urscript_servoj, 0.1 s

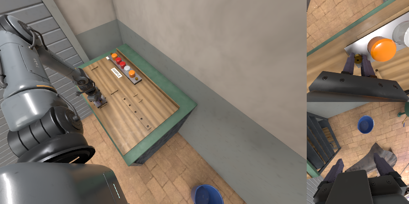R joints -36 132 16 130 -49 9 153, 363 -336 267, 0 0 -100, 0 -100 0, 94. L joints 4 105 -81 99 -12 6 57, 105 647 55, 0 0 -100, 56 83 0, 23. Torso joints 595. Base. Head 55 61. Camera 197 54 831, 27 40 -87, 82 -57 0
servoj([-0.6197, 2.2966, 0.2865, 2.2725, -0.8612, 0.1647, 2.6680]) # right
rq_move(0) # right
servoj([0.0671, 1.8250, -1.4169, 1.7294, -0.2128, 0.0969, 0.9926]) # left
rq_move(192) # left
set_torso([0.595])
set_base([0.000, 0.000, 0.0000])
set_head([0.9684, 1.0651])

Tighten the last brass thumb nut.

servoj([0.0056, 1.8276, -1.3740, 1.7286, -0.1920, 0.1021, 0.5603]) # left
rq_move(206) # left
set_base([0.000, 0.000, -0.0001])
